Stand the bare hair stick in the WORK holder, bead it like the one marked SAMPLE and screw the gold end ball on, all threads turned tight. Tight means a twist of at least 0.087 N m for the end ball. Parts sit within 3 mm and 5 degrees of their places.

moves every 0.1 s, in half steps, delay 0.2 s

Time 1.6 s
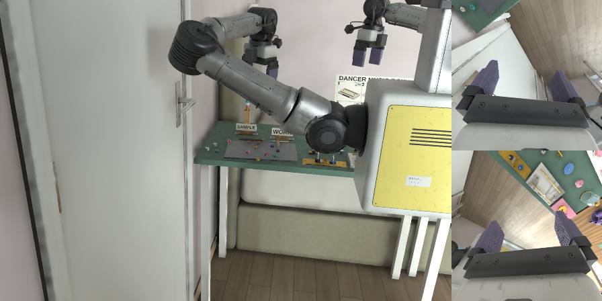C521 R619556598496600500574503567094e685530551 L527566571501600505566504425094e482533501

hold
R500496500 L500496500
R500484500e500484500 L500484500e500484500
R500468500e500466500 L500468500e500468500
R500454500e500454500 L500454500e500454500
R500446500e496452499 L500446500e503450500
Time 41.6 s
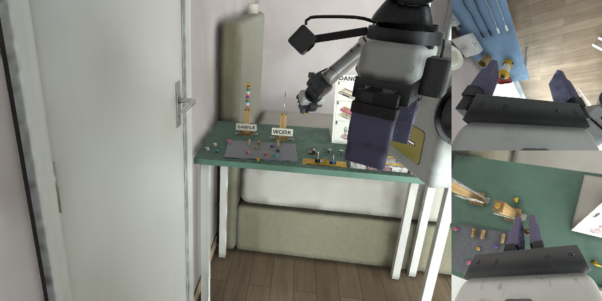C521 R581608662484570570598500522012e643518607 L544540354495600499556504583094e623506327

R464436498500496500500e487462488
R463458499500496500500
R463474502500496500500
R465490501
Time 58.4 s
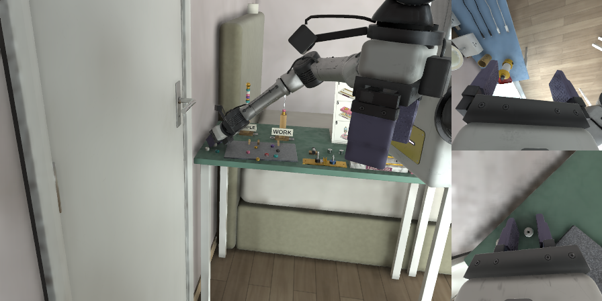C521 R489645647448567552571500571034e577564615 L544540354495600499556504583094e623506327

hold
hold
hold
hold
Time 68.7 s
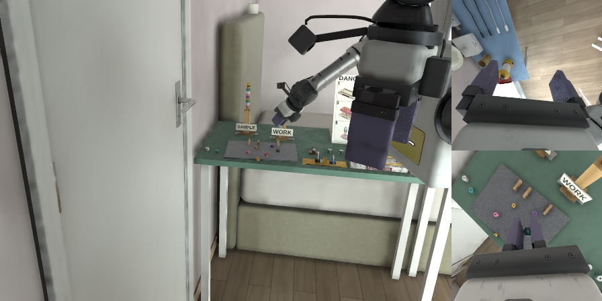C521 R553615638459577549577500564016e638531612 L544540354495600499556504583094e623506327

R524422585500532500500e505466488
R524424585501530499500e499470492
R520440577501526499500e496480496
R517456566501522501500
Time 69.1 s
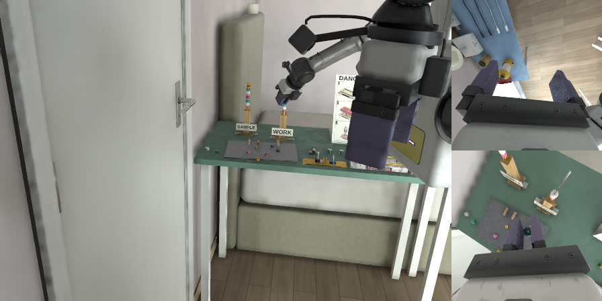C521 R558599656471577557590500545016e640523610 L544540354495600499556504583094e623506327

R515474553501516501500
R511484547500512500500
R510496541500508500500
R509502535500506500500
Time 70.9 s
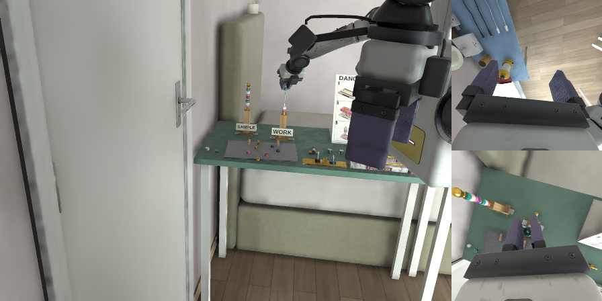C521 R562593675482577561596500528016e635523612 L544540354495600499556504583094e623506327

R501564501
R499556501
R500540500500502500518
R500522500
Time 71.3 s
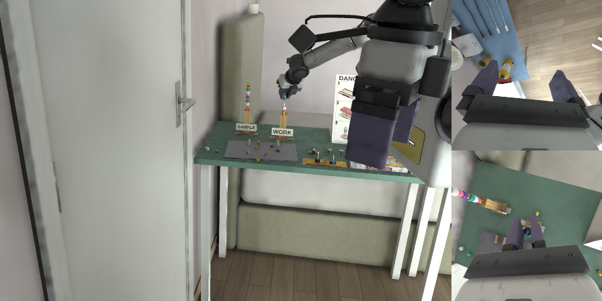C521 R563606676482577561596500528016e632528614 L544540354495600499556504583094e623506327

hold
hold
hold
hold
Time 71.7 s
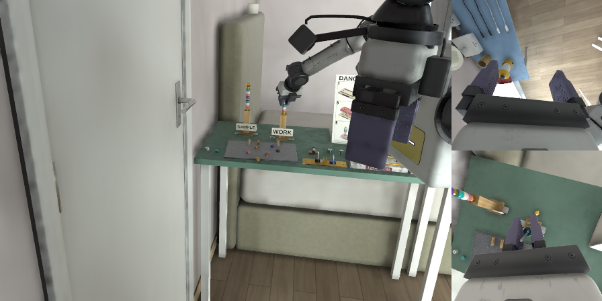C521 R562610676482577562596500527019e631530615 L544540354495600499556504583094e623506327

hold
hold
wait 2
R506500476500498500500
R505500449503496500500e528494490
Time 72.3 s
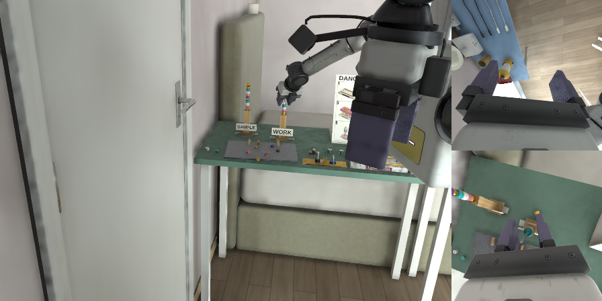C521 R562610675482577562596500527034e631529615 L544540354495600499556504583094e623506327

R492510421504492501500e525506493
R469524408503490503500e510518501
R442538414503490503500e477530514
R424546429504490501500e448538523
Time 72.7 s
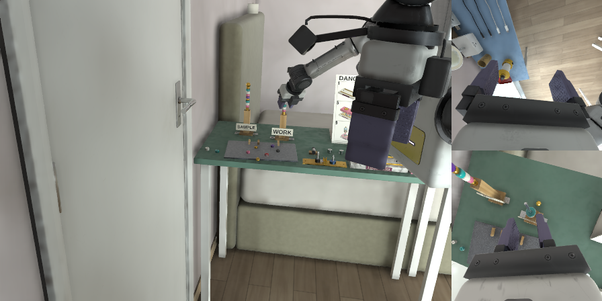C521 R561612661479575562595500532034e635530614 L544540354495600499556504583094e623506327

R411552440504488501500e428546527
R410556444504488501500e419548525
R419556452504490501500e419544519
R431558460504492501500
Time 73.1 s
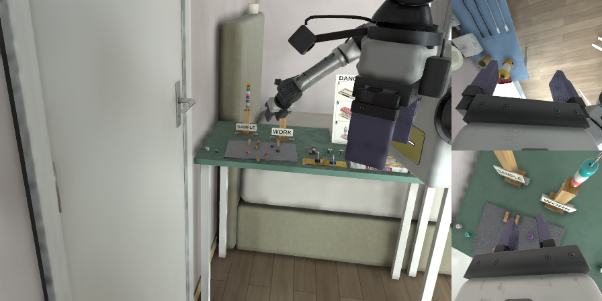C521 R542624647472573563592500540034e622539619 L544540354495600499556504583094e623506327

R450554472503494503500
R465550479501494501500
R481544488
R491538495501498501500
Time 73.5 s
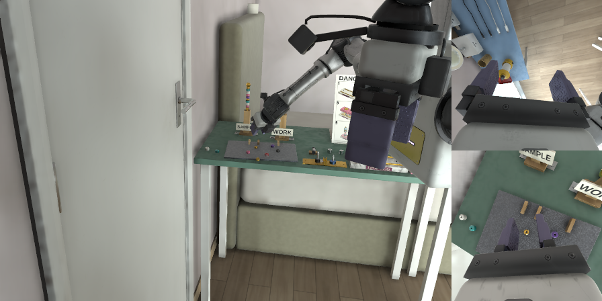C521 R532633641469571563590500544034e608547620 L544540354495600499556504583094e623506327

R499524499501498501500
R500510500
hold
hold
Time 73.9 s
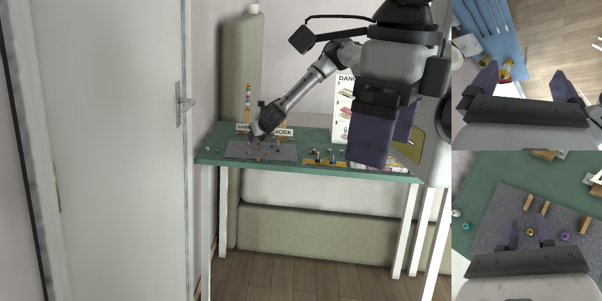C521 R531639641468571563589500545034e603549621 L544540354495600499556504583094e623506327

hold
R501512499
R501524499
R500528497
R501522499
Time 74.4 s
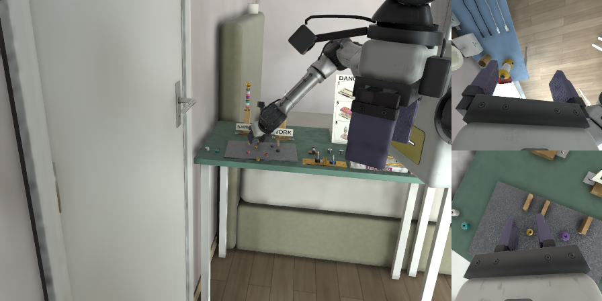C521 R531641641468571563589500545034e602549620 L544540354495600499556504583094e623506327

R501514499
hold
hold
R500498500500500500466
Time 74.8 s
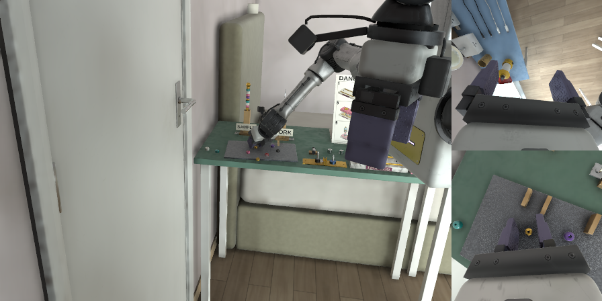C521 R531644640468571563589500545034e600551620 L544540354495600499556504583094e623506327

R500500500
hold
hold
hold
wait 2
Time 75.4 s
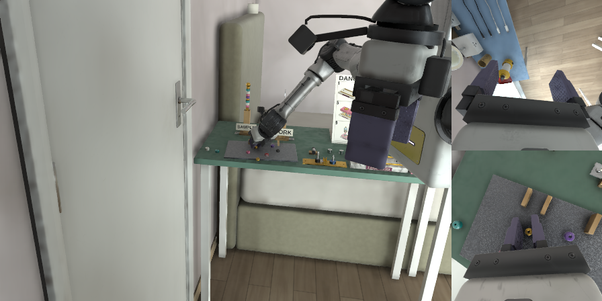C521 R531644640468571563589500545013e600551620 L544540354495600499556504583094e623506327

hold
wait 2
R502478504500502500500
R506454508
R517430520500504500500
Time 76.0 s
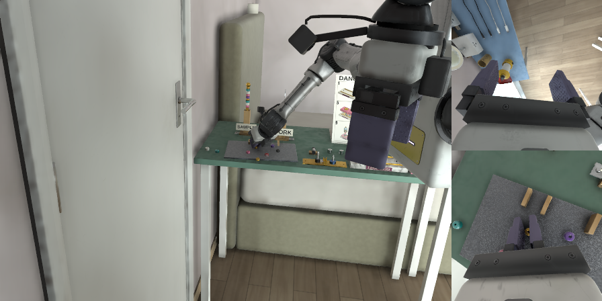C521 R531643640468571563589500545013e601550620 L544540354495600499556504583094e623506327

R527416530500506500500e569466497
R536410540500508500500e580464494
R541412544500508500500e579466490
R544414550500508500500
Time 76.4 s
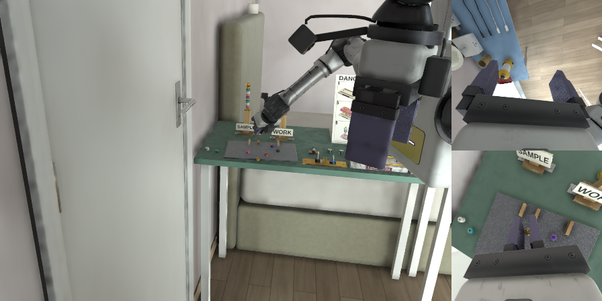C521 R536627646471571564591500541013e614543620 L544540354495600499556504583094e623506327

R544414550500508500500
R546414551500508500500
R546416551500508500500
R544420553501508499500e550470480
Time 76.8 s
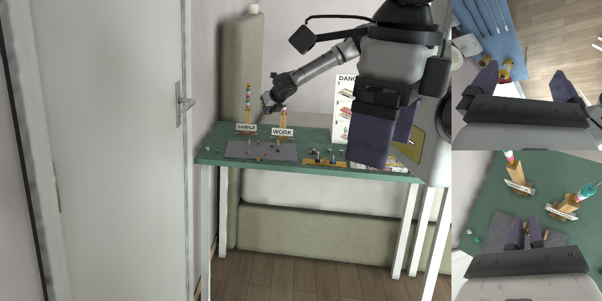C521 R546609656474571566593500536013e628535617 L544540354495600499556504583094e623506327

R544424553501510499500e540476482
R541440547500508500500e533480484
R536458540500506500500
R532476534
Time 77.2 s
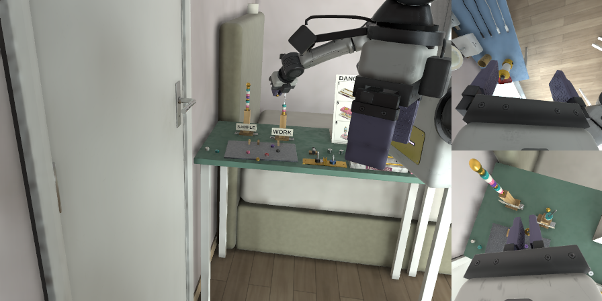C521 R555593667479571567595500530013e637529613 L544540354495600499556504583094e623506327

R529486531500504500500
R526496528
R521502524
R514502515
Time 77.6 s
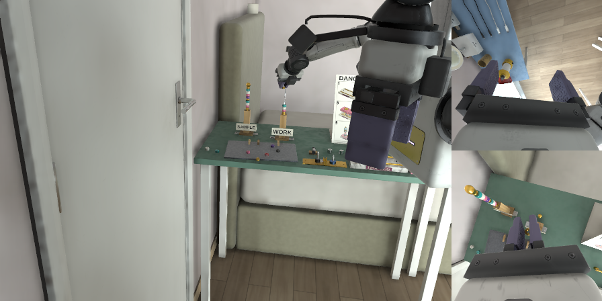C521 R561590673480571568596500528013e639527611 L544540354495600499556504583094e623506327

R505500507
hold
hold
hold
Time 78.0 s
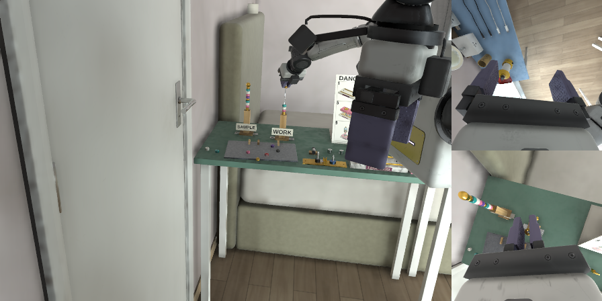C521 R562590675481571568596500528013e640527611 L544540354495600499556504583094e623506327

R500502500
R500504500
R500506500
R500508500
R500510500
R500514500
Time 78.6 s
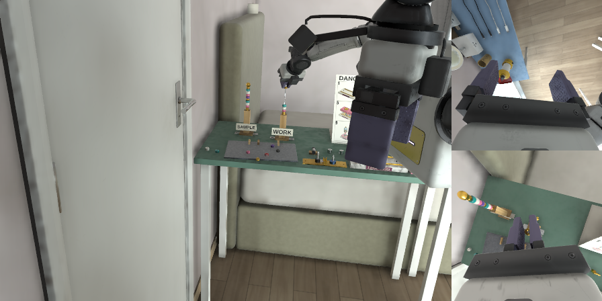C521 R562591675480571568596500528013e640527611 L544540354495600499556504583094e623506327

R500526500
R500540500e492524509
R500552500
R500558500
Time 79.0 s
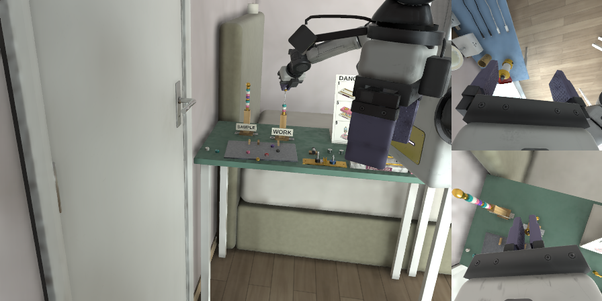C521 R563595676481571568596500528013e639530612 L544540354495600499556504583094e623506327

R500548500
R500534500500500500521
R500516500
R500506500
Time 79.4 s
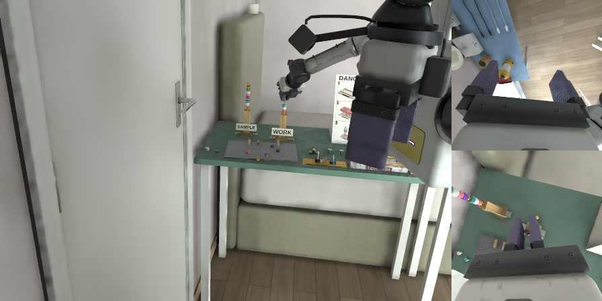C521 R562606676480571568596500528013e636533614 L544540354495600499556504583094e623506327

hold
hold
R500500500
hold
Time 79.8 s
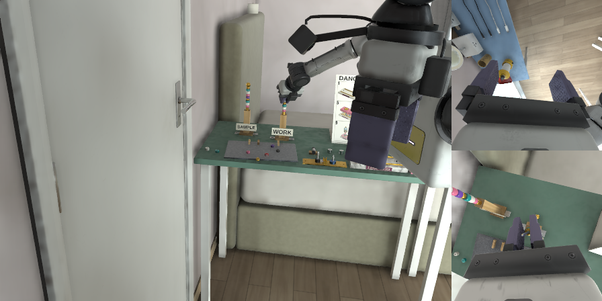C521 R562607676480571568596500528028e636533614 L544540354495600499556504583094e623506327

hold
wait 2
R506500478501506501500
R510500458503514500500
R509508439504524498500e508512499
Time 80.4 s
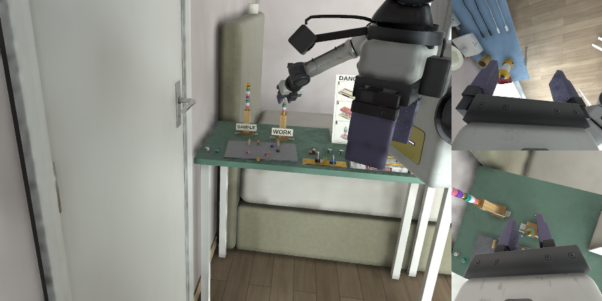C521 R563607675481571568596500528034e636533614 L544540354495600499556504583094e623506327

R502516432506530500500
R492528434506534500500
R484538440506534500500
R474544451506536500500
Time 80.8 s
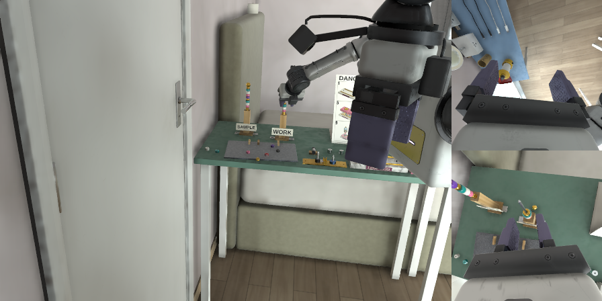C521 R564609663493569572599499510034e635536615 L544540354495600499556504583094e623506327

R469548457506536500500
R467552462504534498500
R467556462504534498500
R470556468504532498500
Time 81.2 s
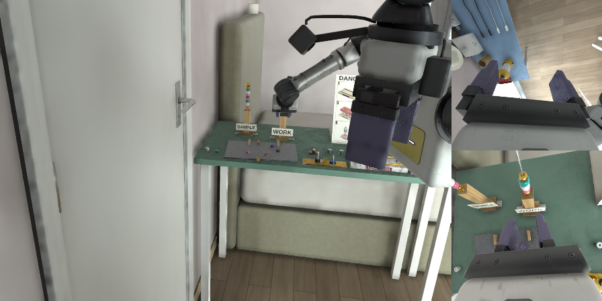C521 R558618653512566575599499485034e618543619 L544540354495600499556504583094e623506327

R474554472504528498500
R483550480504524498500
R488548484503520500500
R492542491503514500500
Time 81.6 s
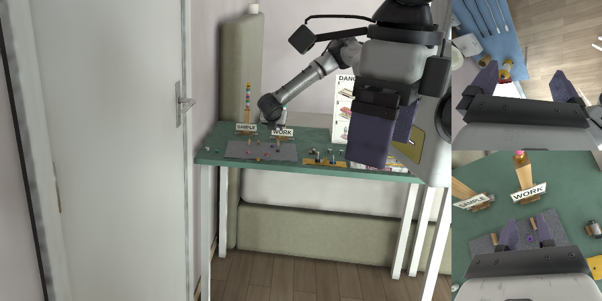C521 R553630646529563572593499464034e601550620 L544540354495600499556504583094e623506327

R496536496501510501500
R499522499500506500500
R500508500
hold
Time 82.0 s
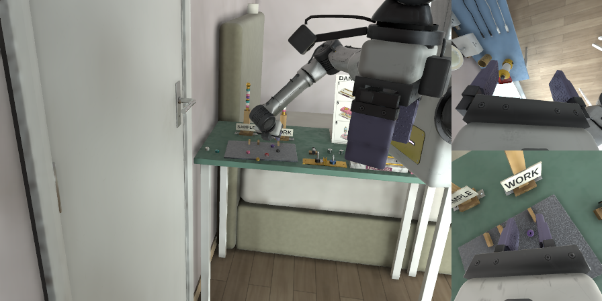C521 R551638645536562570589500455034e594554620 L544540354495600499556504583094e623506327

hold
R500500500
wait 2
R501512499
R501524499
R500528497
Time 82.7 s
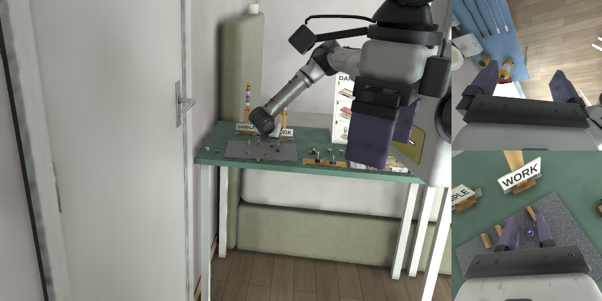C521 R551639645536562570589500454034e593554620 L544540354495600499556504583094e623506327

R500522500
R500512500
hold
hold
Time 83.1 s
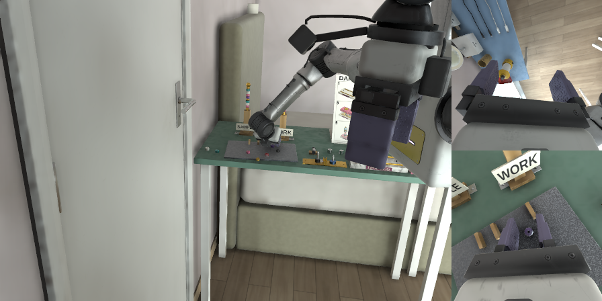C521 R551644644536562570589500454034e590556619 L544540354495600499556504583094e623506327

R500500500500500500466
hold
R500502500
hold
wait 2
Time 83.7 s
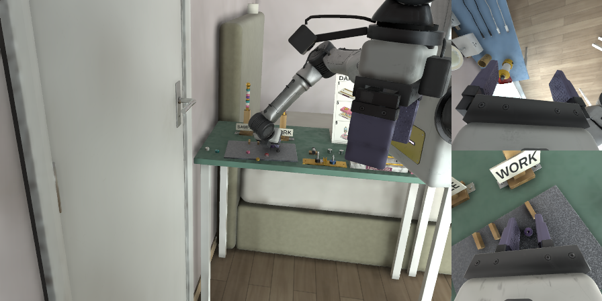C521 R551644644536562570589500454022e590556619 L544540354495600499556504583094e623506327

hold
hold
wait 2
R500476503500496500500
R502448507500490500500
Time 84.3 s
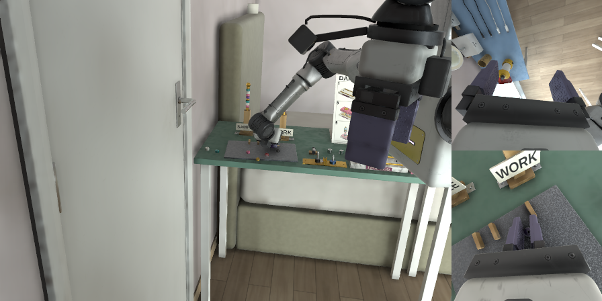C521 R551644644536562570589500454014e590556619 L544540354495600499556504583094e623506327

R507420519500482500500
R509404532500472500500e593462507
R514400542500466500500e606464501
R517400544501462501500e610466493
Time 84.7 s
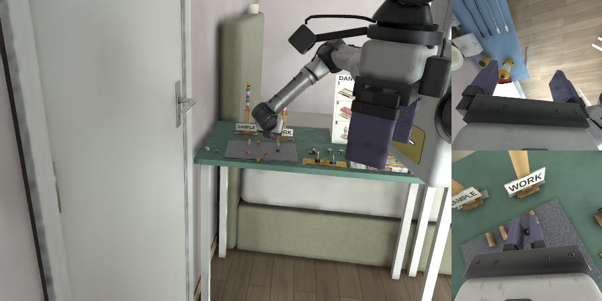C521 R552629648527562574594500466014e603549621 L544540354495600499556504583094e623506327

R515402546501462501500
R515404546500462500500
R516406549501460499500
R517410547501462501500
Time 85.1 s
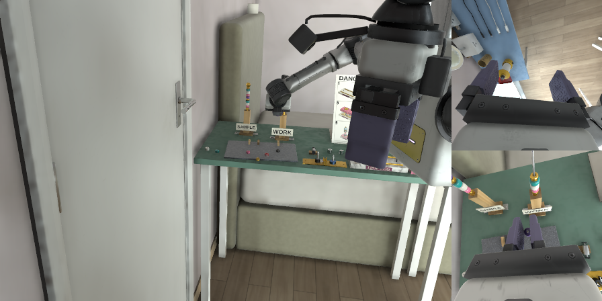C521 R555609657506562578600500492014e625542618 L544540354495600499556504583094e623506327

R517424547501466501500e569472473
R517438544500470500500e557480475
R517458542500476500500
R516474539500482500500
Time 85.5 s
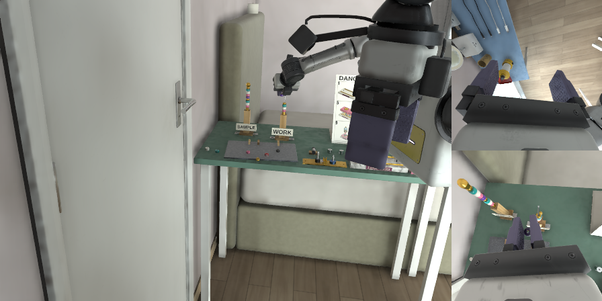C521 R559593667487562577599500517014e639535613 L544540354495600499556504583094e623506327

R515490535500488500500
R513498530500492500500
R510502519
R503502508500498500500
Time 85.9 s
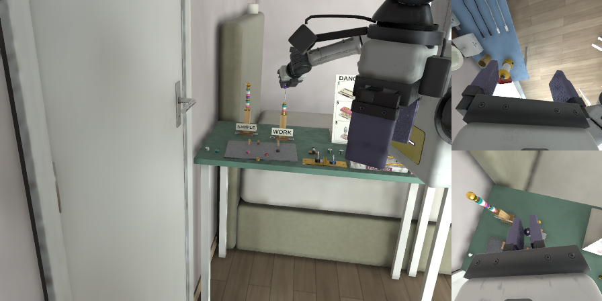C521 R562589674479562576596500527014e643533611 L544540354495600499556504583094e623506327

hold
R500502500
hold
hold
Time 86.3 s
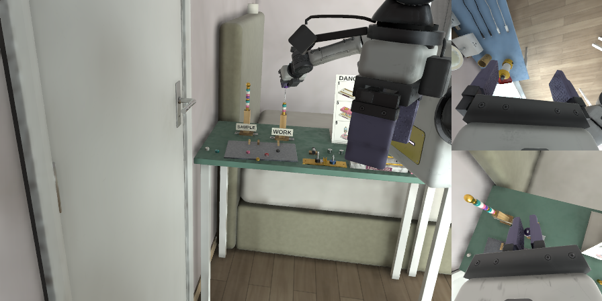C521 R563590675478562576596500528014e643533611 L544540354495600499556504583094e623506327

R500502500
R499504501
R499506501
R500508500
R501510499
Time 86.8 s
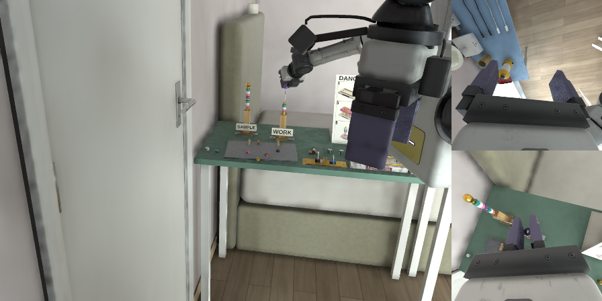C521 R562591675478562575596500528014e643533611 L544540354495600499556504583094e623506327

R500512500
R500522500e496516504
R500536500
R500546500
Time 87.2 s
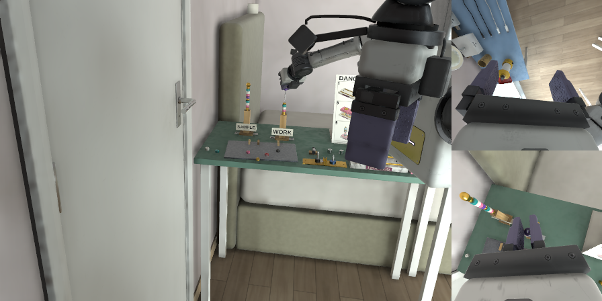C521 R562593675478562576596500528014e643534611 L544540354495600499556504583094e623506327

R500548500
R500540500
R501530499500500500520
R500516500
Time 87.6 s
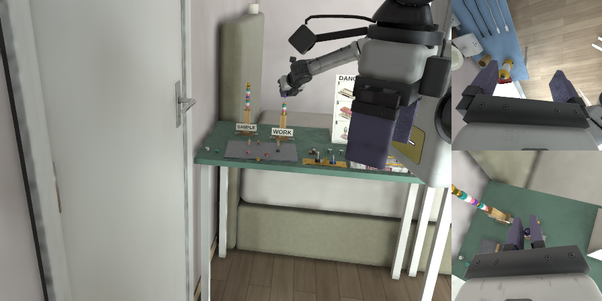C521 R562602675478562576596500528014e640538613 L544540354495600499556504583094e623506327

hold
hold
hold
hold
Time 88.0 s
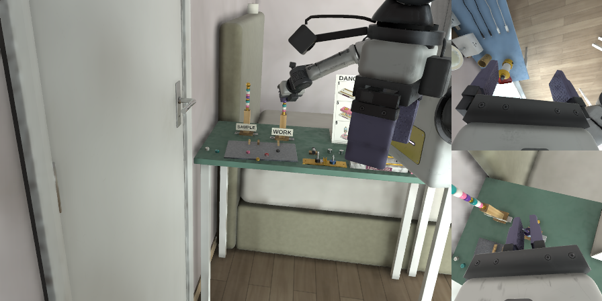C521 R563605675478562576596500528027e640538613 L544540354495600499556504583094e623506327

hold
hold
R506500478500498500500e517502493
R506500454499496499500e525502490
R498506426499490499500
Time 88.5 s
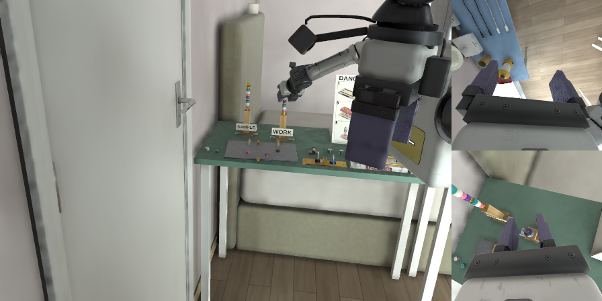C521 R563605675478562576596500528034e641538613 L544540354495600499556504583094e623506327

R482514412497486497500
R459528410496484499500e486508506
R441536419494484498500e467522516
R428542428494484498500
